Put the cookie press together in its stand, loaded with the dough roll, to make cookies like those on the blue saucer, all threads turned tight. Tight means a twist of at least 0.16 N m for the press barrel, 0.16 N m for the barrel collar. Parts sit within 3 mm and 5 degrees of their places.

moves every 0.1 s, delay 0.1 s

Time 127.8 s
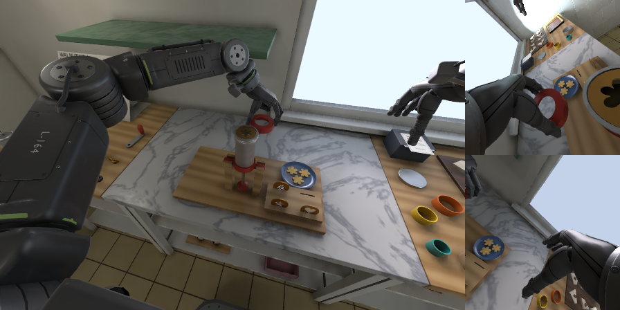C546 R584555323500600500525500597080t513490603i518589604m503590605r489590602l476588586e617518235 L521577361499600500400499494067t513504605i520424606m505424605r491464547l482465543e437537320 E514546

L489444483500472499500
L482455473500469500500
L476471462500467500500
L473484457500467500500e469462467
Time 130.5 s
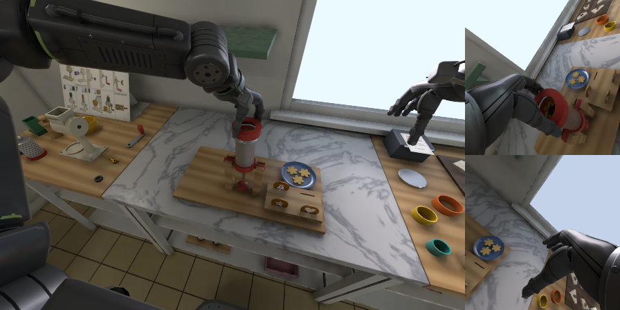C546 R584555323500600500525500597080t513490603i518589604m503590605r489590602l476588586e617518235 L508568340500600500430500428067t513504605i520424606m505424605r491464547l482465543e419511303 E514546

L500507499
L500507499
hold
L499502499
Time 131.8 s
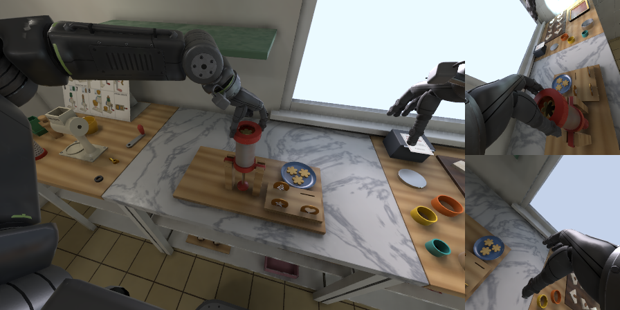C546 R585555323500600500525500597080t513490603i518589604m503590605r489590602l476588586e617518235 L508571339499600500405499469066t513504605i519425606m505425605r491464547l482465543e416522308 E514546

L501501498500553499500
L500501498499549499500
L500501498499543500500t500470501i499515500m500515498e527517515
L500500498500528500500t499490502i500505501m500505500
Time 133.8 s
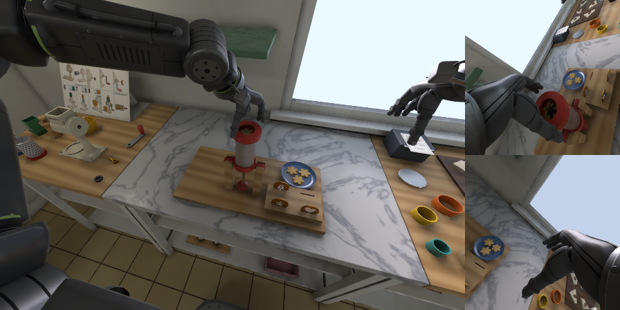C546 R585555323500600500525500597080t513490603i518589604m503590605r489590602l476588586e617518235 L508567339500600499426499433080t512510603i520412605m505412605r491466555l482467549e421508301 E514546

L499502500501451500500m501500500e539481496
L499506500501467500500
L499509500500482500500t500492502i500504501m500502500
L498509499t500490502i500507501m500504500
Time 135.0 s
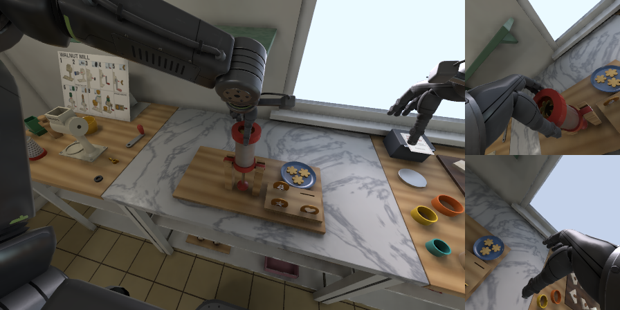C546 R584555323500600500525500597080t513490603i518589604m503590605r489590602l476588586e617518235 L507571339500600500484500401072t513504605i520418606m505420605r491466555l482467550e433501300 E514546

L498500499500555500500t502460494i499519500m500522497r500500497
L499500500500556499500t502460494i499521500m500523497l501500498e465536512
L499499500500555499500t501461494r500500498
L500499500500553499500r500500498l501500498
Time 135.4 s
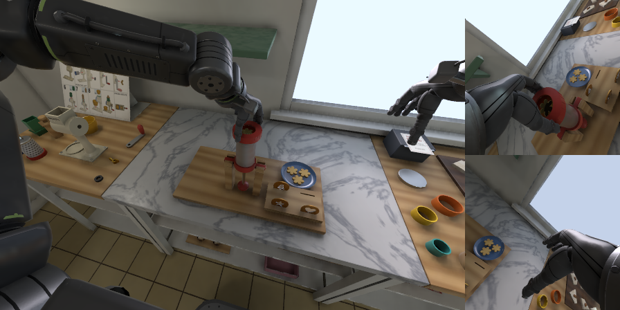C546 R585555323500600500525500597080t513490603i518589604m503590605r489590602l476588586e617518235 L508571339499600499429499430066t513499605i520420606m504420605r491466553l482467548e420512303 E514546

L500500500501554499500r500500498l500500498
L499500500500558499500
L499500499500560500500m501522497r500500498l500500498e518535522
L500500498500558499500
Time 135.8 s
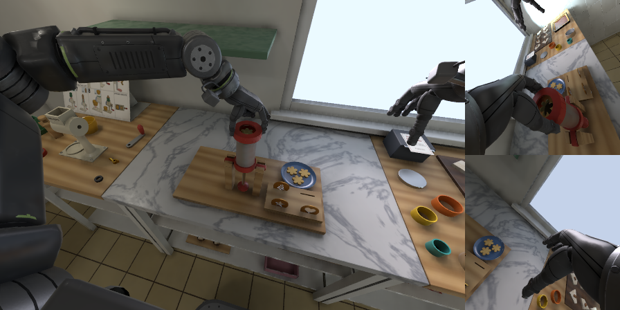C546 R585555323500600500525500597080t513490603i518589604m503590605r489590602l476588586e617518235 L508571339499600500402499481066t513499605i520421606m504420605r492466551l482467546e416527310 E514546

L500500498500550499500
L500500498499533499500r500499498l500499499
hold
hold
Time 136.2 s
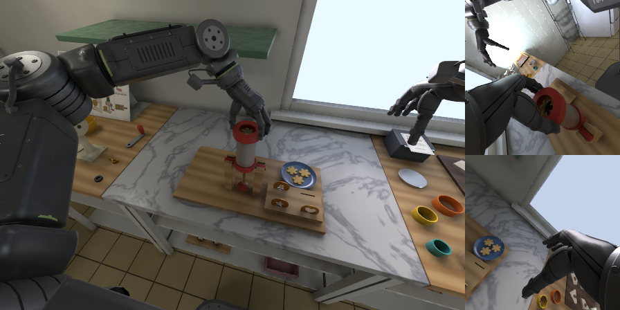C546 R584555323500600500525500597080t513490603i518589604m503590605r489590602l476588586e617518235 L507571339501600500413501549066t513499605i521421606m505420605r492466549l482467544e424535316 E514546

L500499498
hold
Lt500470497i498515500m500517498r500499500
Lt500490501i499505501m500506500
L500499499500499501500t500501500i500499500m500499500r500501500
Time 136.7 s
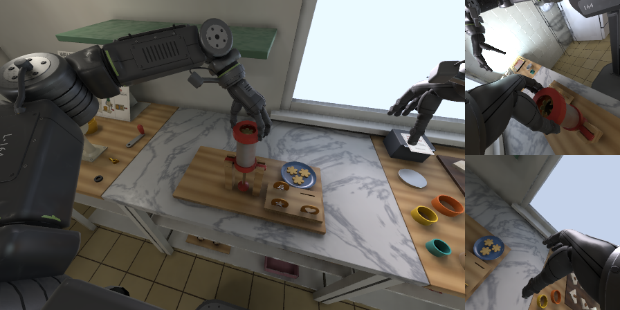C546 R584555323500600500525500597080t513490603i518589604m503590605r489590602l476588586e617518235 L508571339500600500415501552066t513500605i520421606m505420605r492465548l482466543e426535316 E514546

Li500498500r500501500e501496499
L499498499501500500500t500501500i500498500m500498500
L499494499i500498500m500498500
L499490499500497500500t500504500i500495500m500493500r500500501l500500501
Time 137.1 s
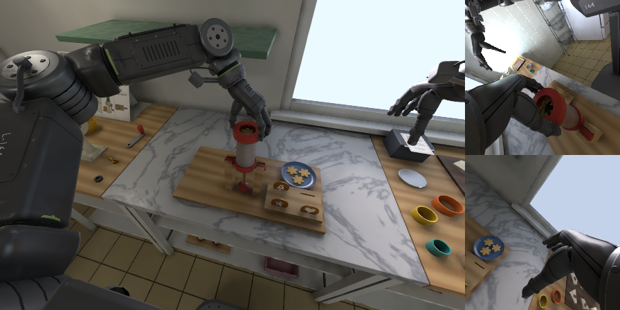C546 R584555323500600500525500597080t513490603i518589604m503590605r489590602l476588586e617518235 L508571339500600500414500552071t513503605i520419606m505419605r492466548l482466543e426534316 E514546

L499490499500484500500t500506499l500500502
L499491499500468500500i500496499r500500504l500501502
L499494498500453500500t500503499l501501505e473479482
L499497498500444500500e476470478
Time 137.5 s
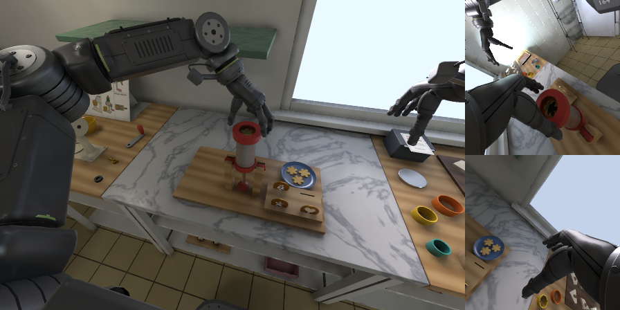C546 R584555323500600500525500597080t513490603i518589604m503590605r489590602l476588586e617518235 L508568339500600500409500542080t513507604i521414605m505412605r492466549l482466545e422532314 E514546

L499498498500442499500i499499500r500500502
L500499498500444499500
L500499499500447499500r500500502l500500501e506458479
L500499499500448499500
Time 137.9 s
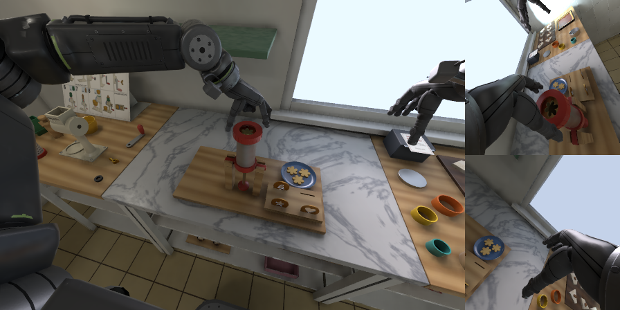C546 R585555323500600500525500597080t513490603i518589604m503590605r489590602l476588586e617518235 L508567339499600500405499468080t513509604i520412605m505412605r492466553l482467549e416520307 E514546

L500499499501445499500r500500502
L500499498501442500500e539458483
L500500499501444500500
L500502499501451500500e540482497
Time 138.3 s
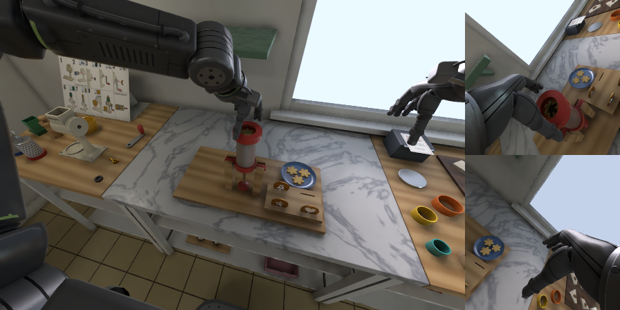C546 R585555323500600500525500597080t513490603i518589604m503590605r489590602l476588586e617518235 L508567339500600499446499416080t513509603i520412605m505412605r492466555l482467550e424504300 E514546

L500506500501467500500
L499510500500483500500t500494501i500503501m500503500
L499509499t500491501i500505501m500505500
L498506499
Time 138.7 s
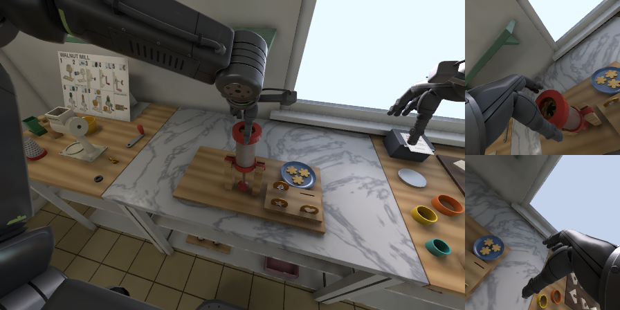C546 R584555323500600500525500597080t513490603i518589604m503590605r489590602l476588586e616518235 L508569339500600500489500401080t513508604i520412605m505412605r492466555l482467550e434500299 E514546

Lt499499500i500503500m501505500
Li500503500m501505500
L499500499i500504500m500505500
L499500499500503500500i500504500m500505500
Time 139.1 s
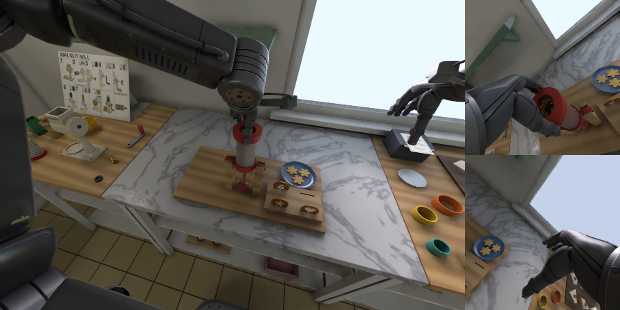C546 R584555323500600500525500597080t513490603i518589604m503590605r489590602l476588586e617518235 L508571339500600500491500400072t513503604i520417606m505418605r492466555l482467550e435500300 E514546

L499500499500517500500m500501500
L499499499500532500500i500504500m500499500
L499499499500547500500t501484502i500505501m500507500r500500499
L498500499500555500500t501468500i500512501m500515499r500500498l500500498e459532510
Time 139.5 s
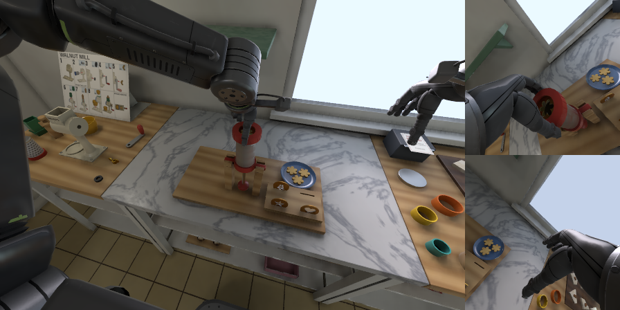C546 R584555323500600500525500597080t513490603i518589604m503590605r489590602l476588586e617518235 L508571339500600500473500404071t512505604i519422606m505420605r492466555l482467550e430503301 E514546

L498500499500557499500t502456495i499519500m500521497
L498500500500555499500t502459495i499521500r500500498
L499500500500554499500r500500498l501500498
L499500500500554499500t501461495m500522497r500500498
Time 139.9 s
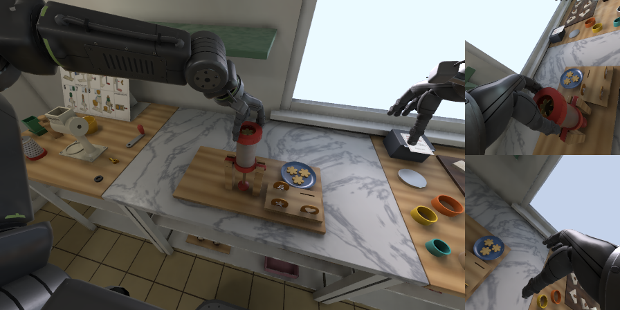C546 R585555323500600500525500597080t513490603i518589604m503590605r489590602l476588586e617518235 L508571339499600500418499442066t513500605i520421606m505421605r492466553l482467548e418515305 E514546

L499500500500558499500r500500498l501500498e506539521
L499500500499560499500
L500500499499557499500i498521499r500500498l500500498
L500500498499550499500t500470498i499516500m500517498e529519517
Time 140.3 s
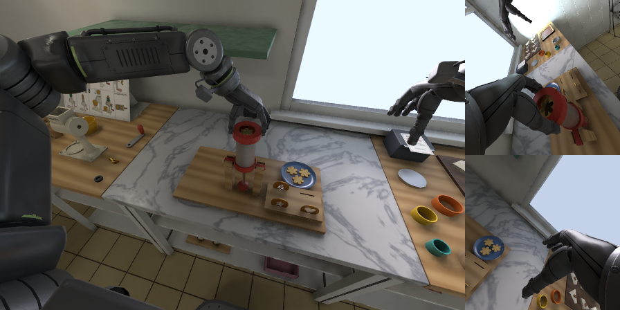C546 R585555323500600500525500597080t513490603i518589604m503590605r489590602l476588586e617518235 L508571339498600501400498509066t513500605i520421606m505421605r492466551l483467546e418529312 E514546

L500500498499533499500t500490501i500505501m500506500r499500500l500500501
L499499498499517499500t500501500i500499500m500499500r500500501
L499499498i500498500m500498500
L499497498500500500500t500501500i500498500m500498500
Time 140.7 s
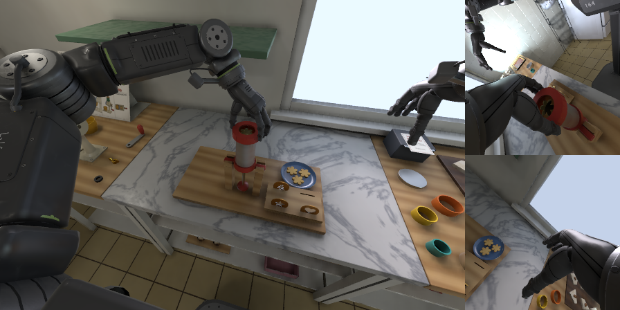C546 R584555323500600500525500597080t513490603i518589604m503590605r489590602l476588586e617518235 L507571339500600500415500552069t513502605i520421606m505420605r492466550l482467546e426534316 E514546

L499494499t500501500i500498500m500498500
L500491499500496500500t500505499i500496500m500493500r500500501
L500490499500483500500t499506499i500494499m500493500r500500502l500500501
L499491499500467500500l500500502
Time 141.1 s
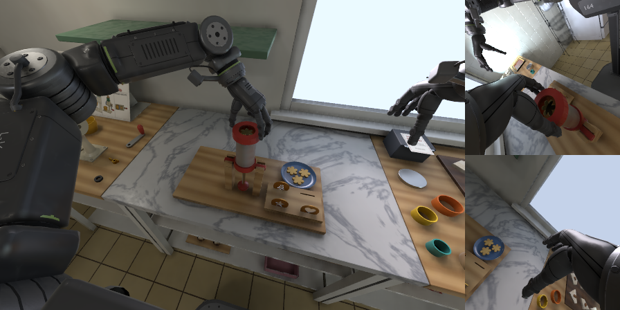C546 R584555323500600500525500597080t513490603i518589604m503590605r489590602l476588586e617518235 L508569339500600500414500552075t514505605i520417606m505417605r492466551l483467546e426533316 E514546

L498494499500453500500r500500502l500500502e474480483
L498497498500444500500e475471478
L499498498500443499500i500498499r499500502l500500502
L500499498500444499500
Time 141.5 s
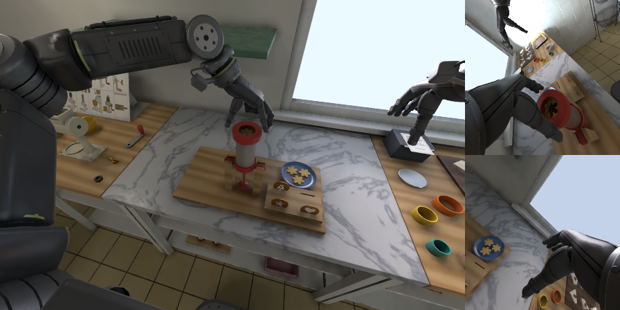C546 R584555323500600500525500597080t513490603i518589604m503590605r489590602l476588586e617518235 L507568339499600500400499503080t513509604i520414605m505412605r492466553l482467548e418526311 E514546

L501499498500447499500e506457478
L501499499500447499500r500500501
L500499499501445499500
L500499499501442500500
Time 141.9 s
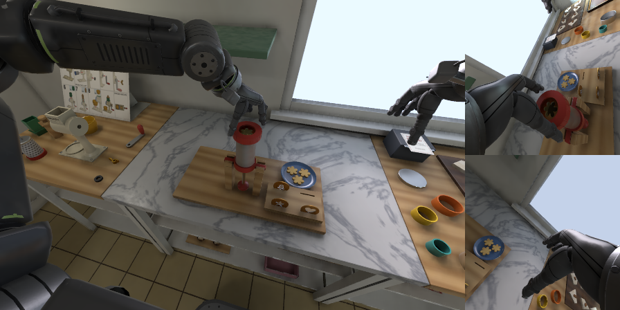C546 R585555323500600500525500597080t513490603i518589604m503590605r489590602l476588586e617518235 L508567339499600499416499446080t513509604i520415606m505412605r491466555l482467550e418512303 E514546

L499500499501445500500
L500502499501452500500e539483498
L499506500501467500500
L499509500500482500500t500498501i500500499m500502500
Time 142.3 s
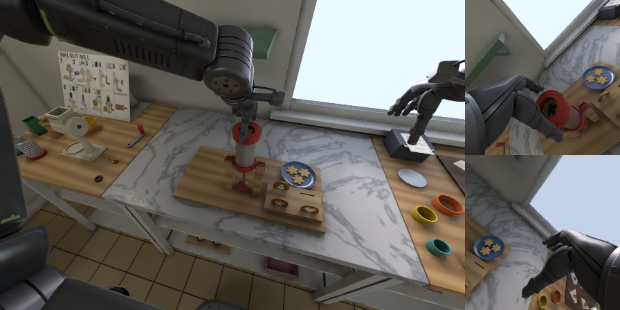C546 R584555323500600500525500597080t513490603i518589604m503590605r489590602l476588586e617518235 L507568339500600500469500405080t513509604i520416606m505412605r492466555l482467550e431500299 E514546

L499509499t500496501i500502500m500505500
L499506498500499500500t500495501i500501499
L499503498500500500500i500499499m500505500
L499501499t499500500i500493498m500505500
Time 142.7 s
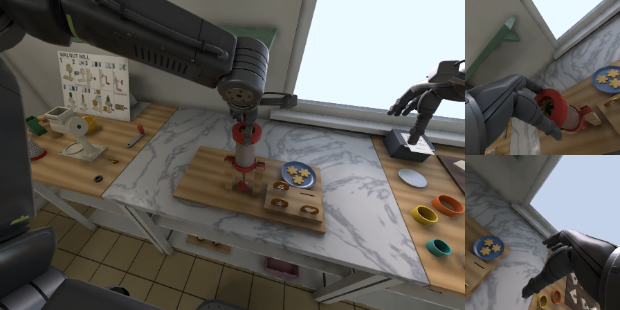C546 R584555323500600500525500597080t513490603i518589604m503590605r489590602l476588586e617518235 L508571339500600500491500400076t513507604i520419607m505416605r492466555l482467550e435500300 E514546

Lt500502500m500505500
L499500500500503500500m500505500
L499500499500517500500t500495501i500501500m500503500
L498499499500533500500t500477503i500510502m500509499r500499498l500500498
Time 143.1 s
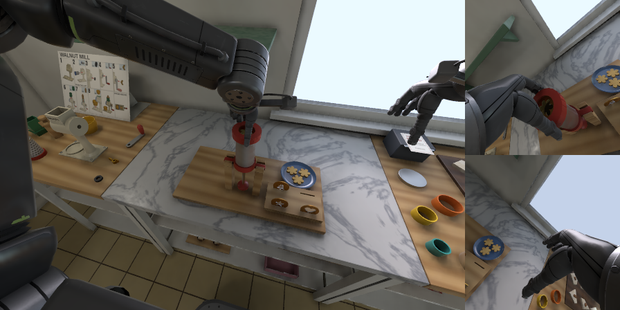C546 R584555323500600500525500597080t513490603i518589604m503590605r489590602l476588586e617518235 L508571339500600500490500401077t513507604i520414605m505421605r492466555l482467550e435501300 E514546

L498499499500547500500t501462501i499517503m500516498r500500497e461524508
L498500499500555500500t501460499i499516502m500521497l501500498
L498500499500557499500t501461497i499516501m500522496r500500498l501500498
L498500500500555499500t500462497i499516501m500523496r500500498
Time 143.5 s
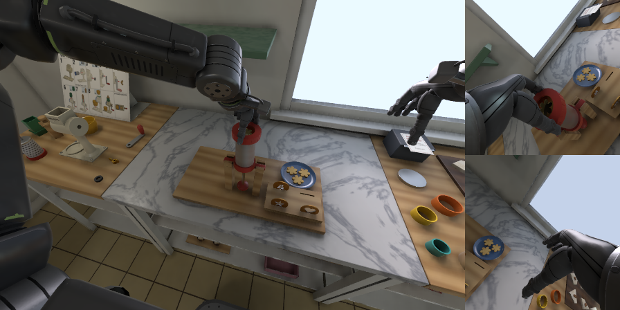C546 R584555323500600500525500597080t513490603i518589604m503590605r489590602l476588586e617518235 L508571339499600499443499418068t514501606i520420607m505421605r492466553l482467548e423508303 E514546

L498500501500554499500r500500498l500500498
L499500500500554499500m500522496r500500498l500500498e493541518
L499500500500557499500
L499500499500560499500r500500498l500499498
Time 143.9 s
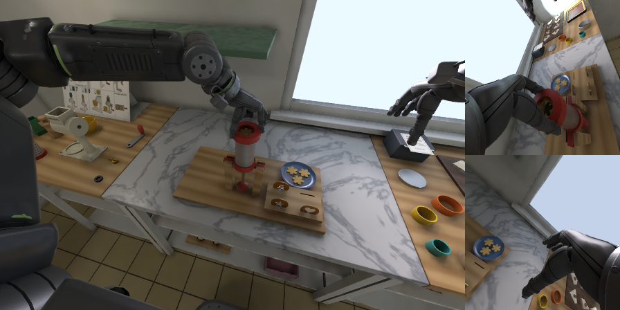C546 R585555323500600500525500597080t513490603i518589604m503590605r489590602l476588586e617518235 L508571339499600500407499464067t514502606i520421607m505422605r492466551l482467546e416523308 E514546

L499500499499558499500e528528522
L500500499499550499500
L500500498499532500500i498514501m500521497r500499499l500499499
L500500498500516500500
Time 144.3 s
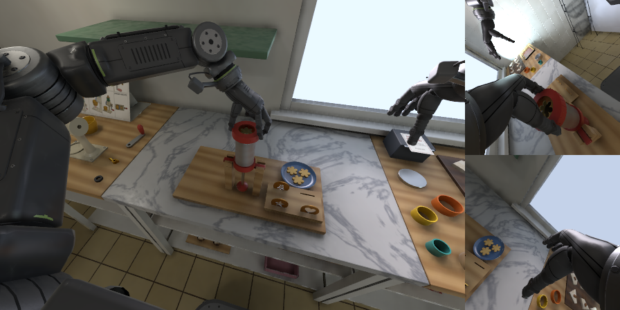C546 R584555323500600500525500597080t513490603i518589604m503590605r489590602l476588586e617518235 L507571339500600500406500534067t514502605i520421607m505422605r492466549l482466544e423533315 E514546

hold
hold
Lt499460498i499513501r500499499
Lt499469500i499510501m500515498
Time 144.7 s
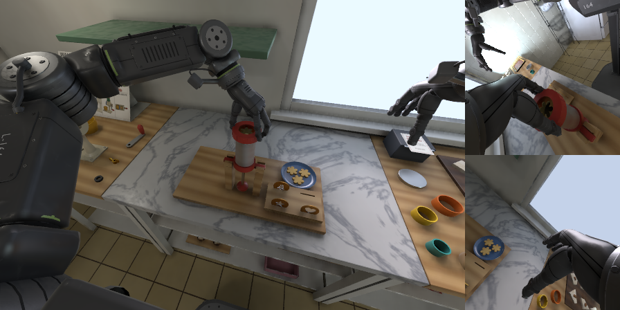C546 R585555323500600500525500597080t513490603i518589604m503590605r489590602l476588586e617518235 L508571339501600500415501553067t513503605i520422607m505423606r492465548l482465543e426535316 E514546

L500500499500499501500t499490502i500503501m500505500r499500500
Lt500501500i500499500m500499500r500501501
L500499499i500498500
L500498499t501500500m500498500
L500494499m500498500
